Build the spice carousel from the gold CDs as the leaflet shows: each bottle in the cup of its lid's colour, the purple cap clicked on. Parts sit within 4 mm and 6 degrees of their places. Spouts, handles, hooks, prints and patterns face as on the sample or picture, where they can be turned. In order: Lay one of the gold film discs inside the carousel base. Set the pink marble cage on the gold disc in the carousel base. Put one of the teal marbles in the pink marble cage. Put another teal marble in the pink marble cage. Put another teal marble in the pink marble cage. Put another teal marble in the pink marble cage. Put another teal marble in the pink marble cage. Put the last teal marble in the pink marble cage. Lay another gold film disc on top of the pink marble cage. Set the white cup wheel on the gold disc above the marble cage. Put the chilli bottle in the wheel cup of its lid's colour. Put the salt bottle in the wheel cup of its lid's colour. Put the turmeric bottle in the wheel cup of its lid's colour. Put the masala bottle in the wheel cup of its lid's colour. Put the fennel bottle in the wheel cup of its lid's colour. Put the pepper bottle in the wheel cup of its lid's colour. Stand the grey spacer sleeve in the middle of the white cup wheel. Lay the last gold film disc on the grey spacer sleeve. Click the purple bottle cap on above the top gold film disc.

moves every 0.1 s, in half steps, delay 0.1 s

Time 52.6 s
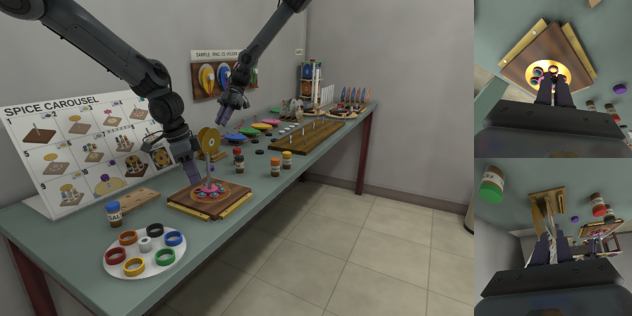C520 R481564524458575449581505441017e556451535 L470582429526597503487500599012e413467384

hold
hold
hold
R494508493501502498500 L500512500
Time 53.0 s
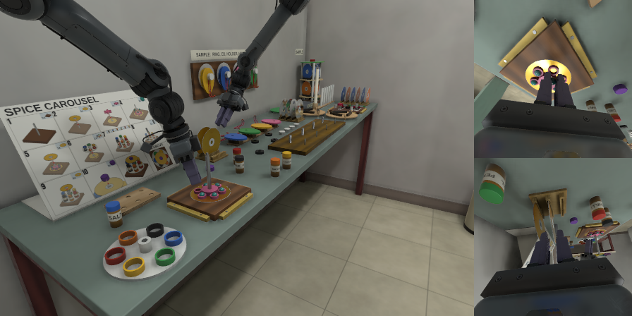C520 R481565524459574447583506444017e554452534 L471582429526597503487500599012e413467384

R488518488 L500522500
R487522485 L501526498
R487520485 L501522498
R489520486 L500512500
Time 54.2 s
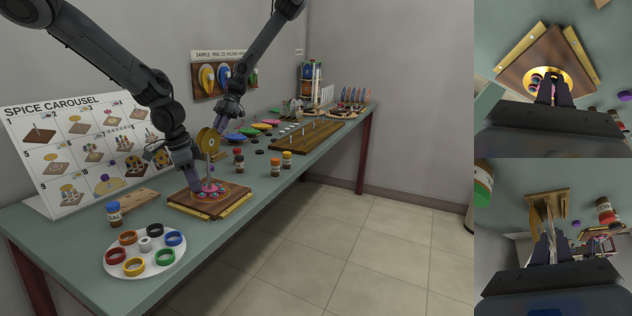C520 R478571520459574447582506444017e550457533 L471587429525597503487500599012e415471385

L500500500500500500500
hold
R500500500 L500500500
R500498500 L498498499
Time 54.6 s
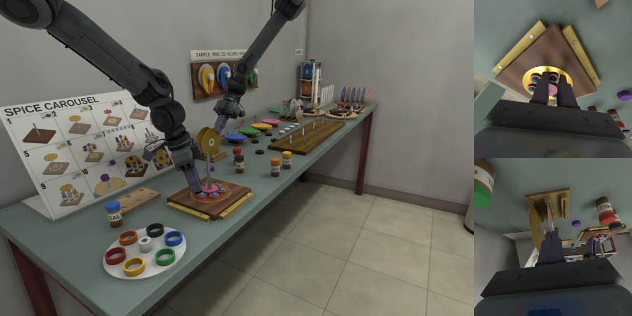C520 R478571520459574447582506444000e550457533 L471587429526597503487500599021e415471385

R501484498 L495486497
R503468499 L492474494499496502518
R504456500e520466509 L489478481496486505500
R503452499498502499500e520464509 L487488467490476506500
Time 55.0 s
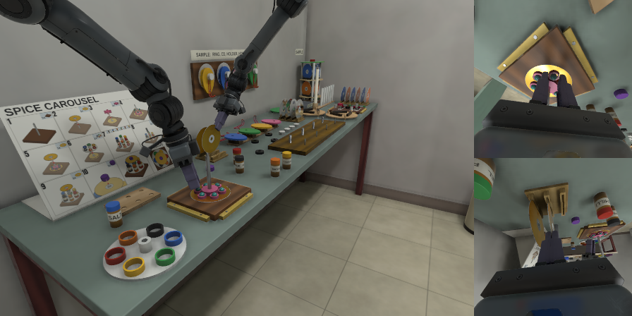C520 R478567520459575448582506444000e552455534 L469584428525597503484500599021e413469383

R502460496490508498500 L486496456487470509500
R502472492479514497500 L485496453489468510500e492498480
R503482484473518496500 L485496453489466510500
R505488476471520495500 L482496454486466511500
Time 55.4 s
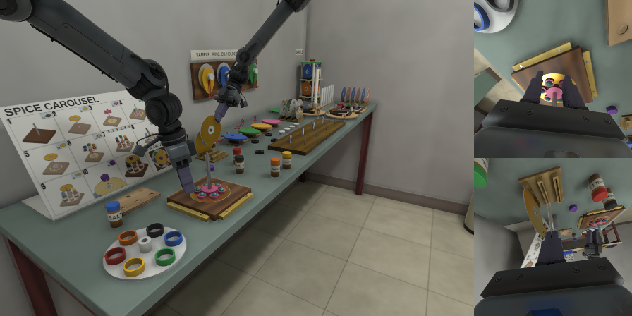C520 R478558518456570443578498437000e556450535 L466582418517598500462507592039e411468378

R505488467470520493500 L486498451486466511500
R507488457470520493500 L487498454487466509500
R507488444471522495500 L485496453487466509500
R509488435471522495500 L483496452486466511500
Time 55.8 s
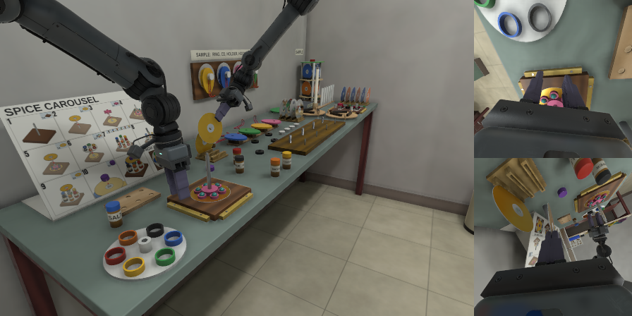C520 R480556510450559437566479428000e562453534 L462582408511599493438512577039e409469373

R509486425471522495500 L485496448487466509500
R509488420469520494500 L481496447487466509500e493498477
R508492426470520493500 L478496439486468511500e492496474
R506492436472522493500 L476496433488468512500e492498465
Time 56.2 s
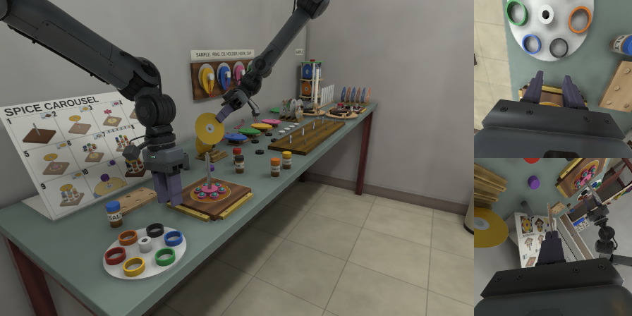C520 R482553493442547433553459425000e570456531 L459581396506599485419513557039e408470368

R508494442471522495500 L480498435489466510500e494500462
R510494443471520495500 L482500440487466509500e497502470
R510494443471520495500 L481502451486466511500e499504479
R507494444471522495500 L484504459486466511500e501506483
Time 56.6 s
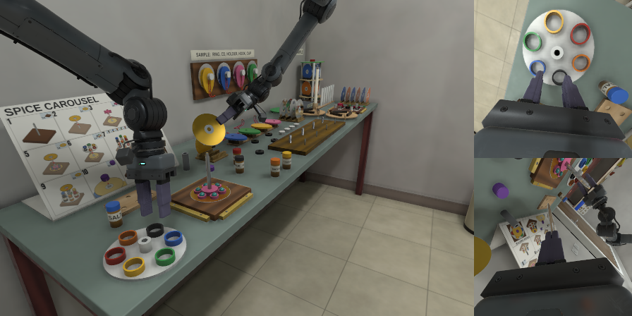C520 R483552480433535435538441429000e575461529 L454580382503597477406511533039e407469360

R509494440469522494500 L489506464487466509500e503506488
R507494439470520493500 L490508469487466509500
R507494439472520493500 L491510476489468510500
R507494439471522495500 L494510484489472510500
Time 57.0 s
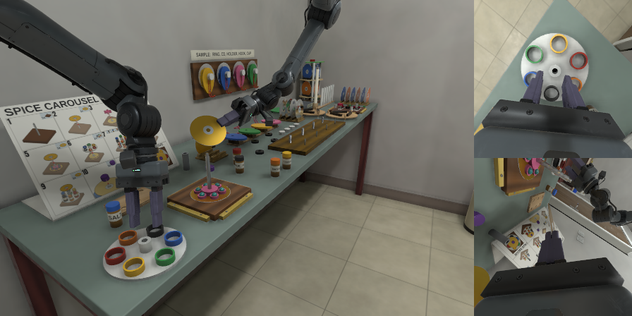C520 R485550467424525440524424439000e578466525 L452582375503595468400505506039e407471357

R509492431471522495500 L498510490490478506500
R508494426471520495500e503542475 L499508497496486505500
R508496428471520495500e500546471 L499504497496492503500
R508500433472522493500
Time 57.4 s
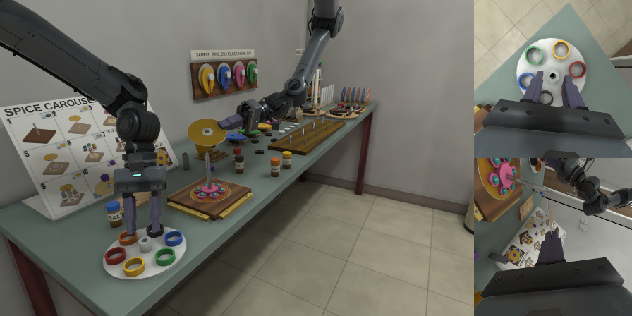C520 R487549452416516448512412454000e580475520 L451584373503593463400500492039e409473357

R507504439470522493500
R506506445469520494500
R504510453471520495500
R506516461472522493500
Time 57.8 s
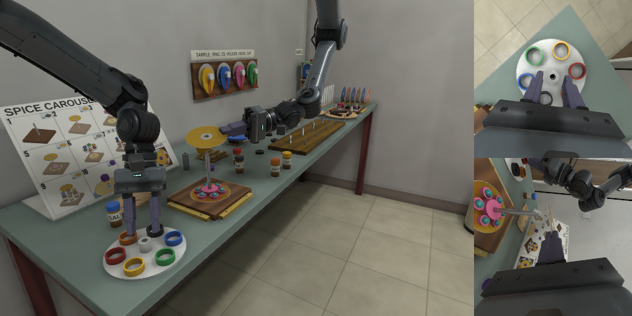C520 R488550439409510460501403475000e581486511 L451584372503593462400500491039e409474358

R506524465474520494500
R505528471476518495500
R501526483482514496500
R502520492488510497500
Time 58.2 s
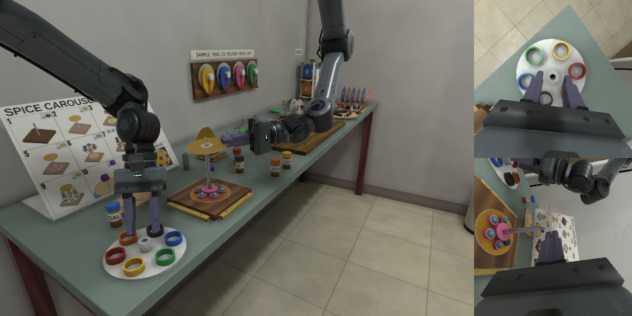C520 R490555432404507472494400494000e583496499 L451584372503593462400500491039e409474358

R501510498
hold
R499500502500500500500
R500500500
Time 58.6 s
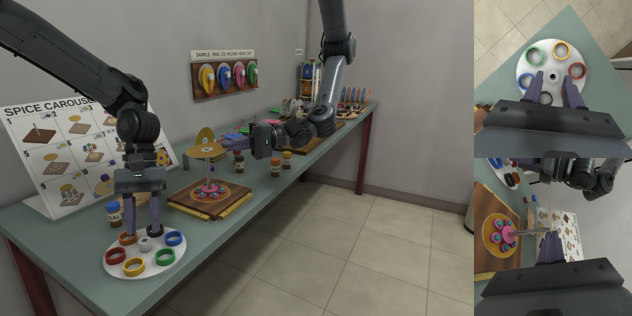C520 R490557431404507475493400498000e584498495 L451584373503593462400500491039e409474358

R500502500 L500502500
R500508500498500499500 L499510502503502499500
R498514499 L499520502
R498518499 L498524499
R500516500501498498500 L499526502
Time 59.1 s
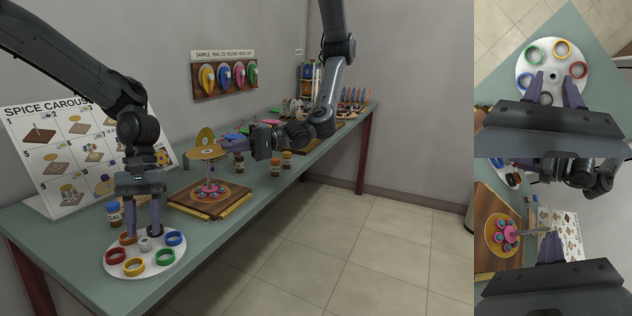C520 R489559431404507475493400499000e584499494 L451586373503593463400500492039e409475357

R500516500 L500524500
R499514502501500498500 L502520501
R501508498 L500512500
hold
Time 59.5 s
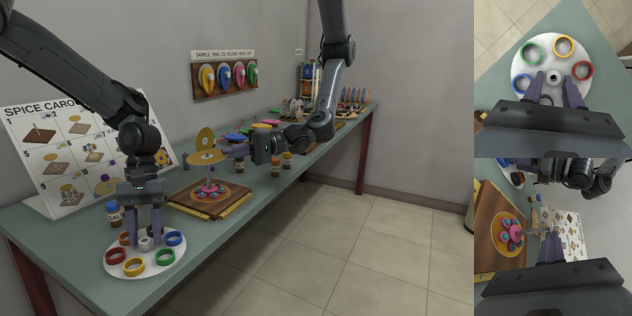C520 R489562431404508474492400498000e583500493 L451591373503593463400500492039e411478358

hold
hold
R500518500501500498500e488506497 L500500500500500500461
R500538500500500496500
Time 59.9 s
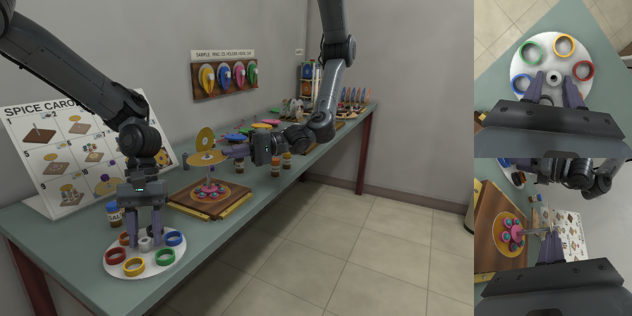C520 R489563431404509474491400498000e583500493 L451592373503593463400500492039e411478358

R497554501501500494500
R500564500503500495500
R500560500503500495500
R500552500501500494500
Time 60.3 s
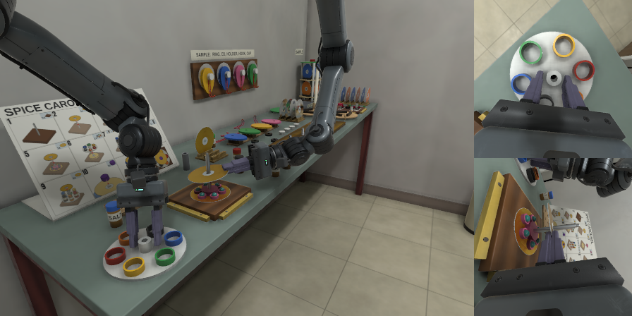C520 R489576431404513474488401497000e580504488 L451592373503593463400500492039e411478358

R500538500
R503526499501500498512
hold
hold
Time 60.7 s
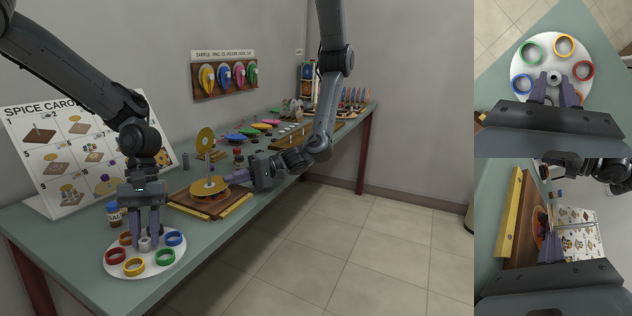C520 R490583431405515474485401497000e578507482 L451592373503593463400500492024e411478358

R497500501
hold
R500500500
hold
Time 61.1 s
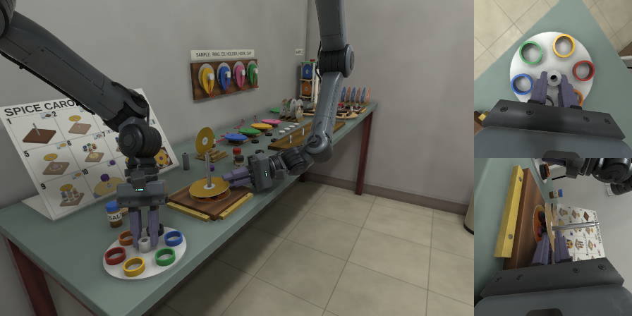C520 R489583431405515474485401497012e578507482 L451592373503593463400500492024e411478358

hold
hold
R515500505 L500484500500502500500
R531498508 L500466500500506500500e487480505
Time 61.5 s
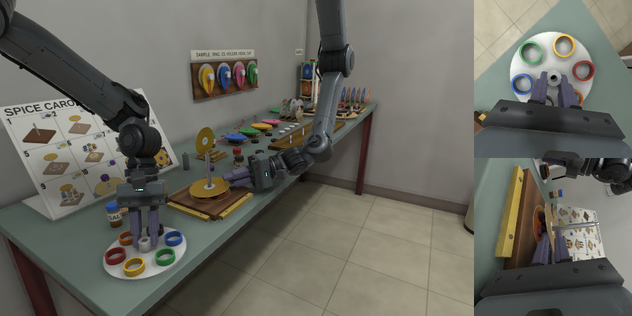C520 R490583431405515474485401497012e578507482 L451591373503593463400500492024e411478358

R531486508504496495500 L501444503500518500500
R521474508510492489532e509468560 L502426505500528500500
R509466518517488484500e502454579 L500424509500534500500
R502466523519484478500e501444587 L501428512497538501500e489462546
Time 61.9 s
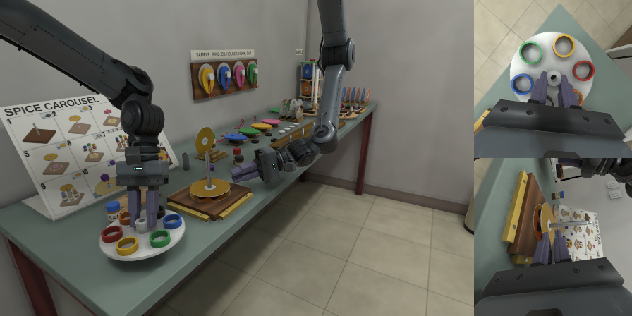C520 R496579433407522471480403491012e581503489 L451578374497593464400500508024e408472360

R502472528520482476500e499442581 L505436518497538501500e492452572
R502480532522482477500 L504444524500536500500e496442587
R502484537522482477500 L502454523500536500500e504442588
R502486543520482476500 L501464521498538499500e514456578
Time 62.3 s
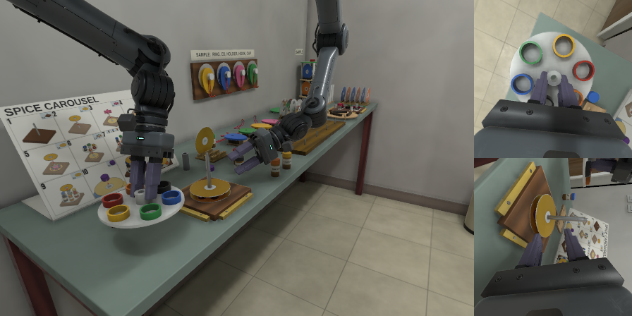C520 R496574440417543465466411472044e581490506 L452565378487593466407500536024e406461374

R502490552521482475500 L504474524498538499500e516476559
R504494557523482475500 L506480525500536500500e521478559
R503496563522482477500 L504484524500536500500e525472563
R503498568520482476500 L503488526500536500500e525478554
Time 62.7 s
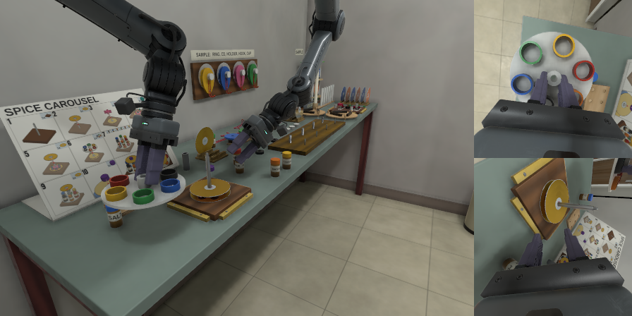C520 R497572451432563464455425452044e581478518 L453559383478593471421500561024e409454388

R501500567521482475500 L503492530500536500500
R501500563523482475500 L504492533500538500500
R502502565520482476500 L507492537500536500500e532476553
R505504573520482476500 L506492538500536500500e540468559
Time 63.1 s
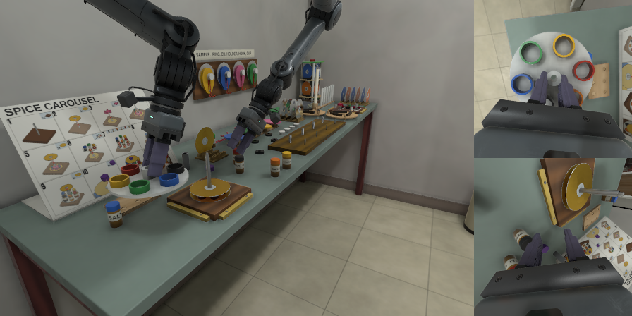C520 R497571466449580468451443434044e579468525 L453557390471593478442501581024e414451399

R503504577523482475500 L509494542500538500500
R503506572523484475500 L511494538500538500500
R504508562521484475500 L514492536502536501500
R503508555521482475500 L514492536502536501500
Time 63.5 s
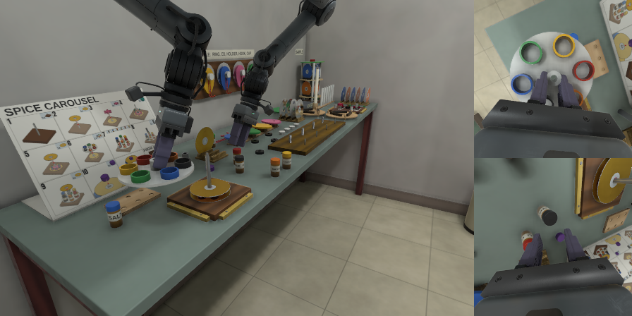C520 R498573483469592477452464420044e574463528 L455556398466593488467500594024e422446409

R502510547523482475500 L514492536500536500500
R502512538523482475500 L517494535500536500500
R501514527520482476500 L519494534500538500500
R502514519517486477500e434514499 L522492533500538500500
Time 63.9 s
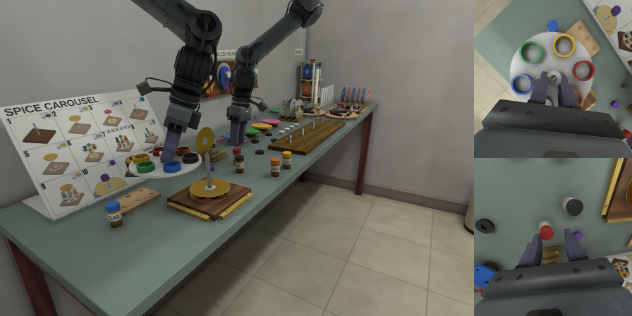C520 R498575493488599490459487410044e563464530 L459555406464593498495500600024e427445414

R502512510515490483500 L523492531500536500500e518502513
R500510504510492489500 L526494530502536501500
R502508501505496494500 L528494529502536501500
R500502500 L528492529500536500500
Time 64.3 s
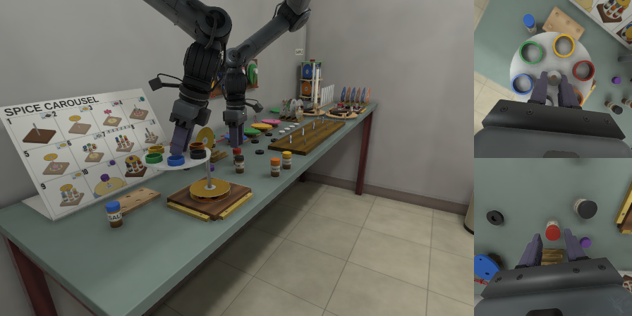C520 R499577495500600499465499406044e552467529 L465553413464593509524500597024e431445418

L531492533500536500500
L537492533500538500500
L540494532500538500500e509512504
L536498531500536500500e500522496
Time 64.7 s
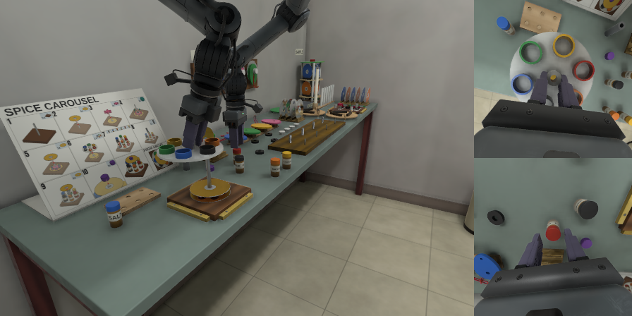C520 R499577495500600500465500406044e551467529 L472552421468593518550500586024e436444422

L530502525500536500500
L525504523502536501500e494512495
L518508518502536501500e478524481
L514510513500532500500e468532469
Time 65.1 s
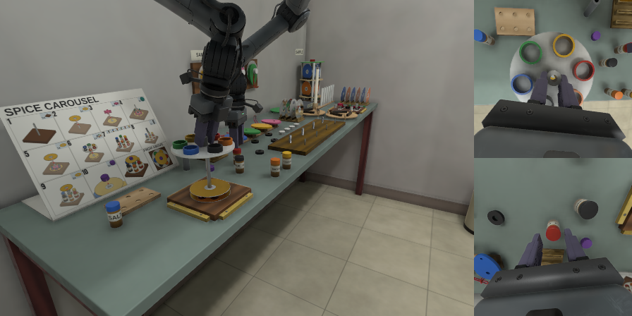C520 R499577495500600500465500406044e551467529 L479553426474593527572500569024e436447421

L507510508500524500500e470528470
L503510504501516498500e476516475
Le488504488
L498500499500502500500
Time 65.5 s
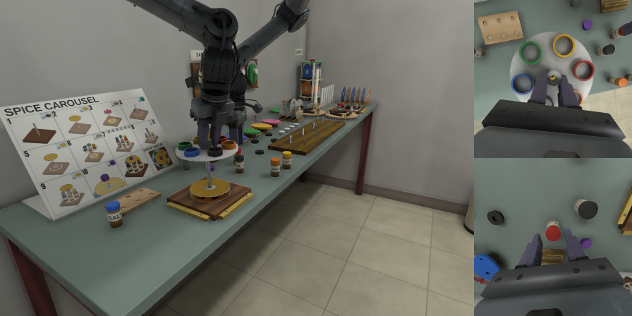C520 R499577495500600500465500406044e551467529 L480555428480593530583500556024e430453415

hold
hold
R498510499 L502506501e501514494
R497522501500498500500 L502514501499500502500e499528488
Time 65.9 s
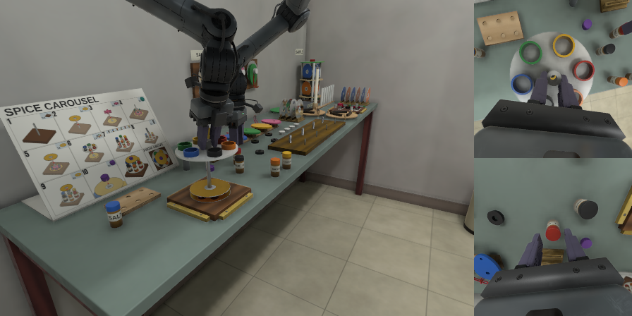C520 R499577495500600500465500406044e551467529 L480555428480593531583500556024e430453414

R500526500 L501516498e496528485
R502526501 L500514500e494524484
R500524500 L500514500
R500520500 L501512498
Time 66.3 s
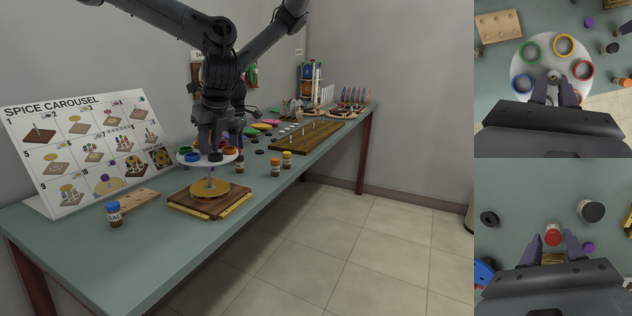C520 R498583495500600500466500406044e550469528 L480559428479593530583501556024e429458411

R500512500
hold
hold
hold
L496506498
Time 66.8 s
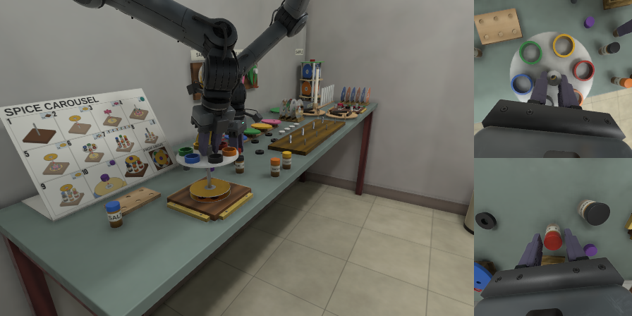C520 R498585495500600500466500406044e550471527 L480559428479593531583501556024e429459411

L495504497
L495504496
L502502496500500500500
L504498497
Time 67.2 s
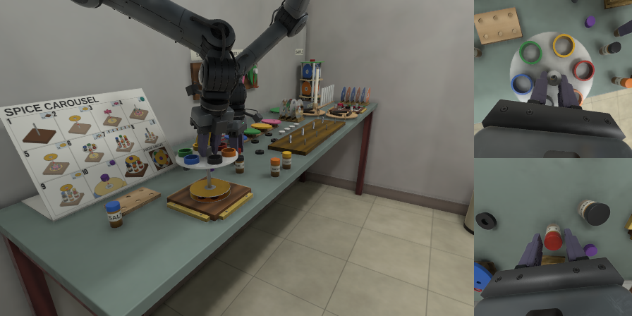C520 R498585495500600500466500406044e550471527 L480560427479593531583500556024e428459410

L505498498
L506498501
L505498504
L503498504
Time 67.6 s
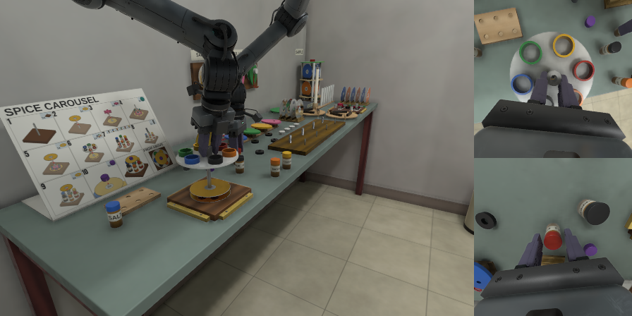C520 R498585495500600500466500406044e550471527 L480560427479593530583501556024e429460411

L500498504
L496498503
hold
L496500498
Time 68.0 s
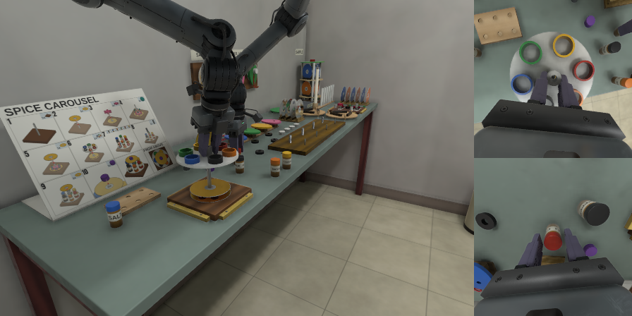C520 R498585495500600500466500406044e550471527 L480560428479593530583501556024e428459411

L499500497
L501500498
L502502501
hold
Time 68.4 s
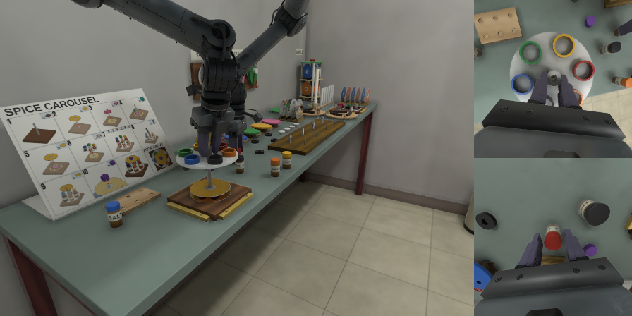C520 R498585495500600500466500406044e550471527 L480560427479593530583501556024e428460411

hold
hold
R500500500500500500460 L500516500e494522484
R500500500500500500460 L500538500e490544466
R500500500500500500460 L500558500e487556452
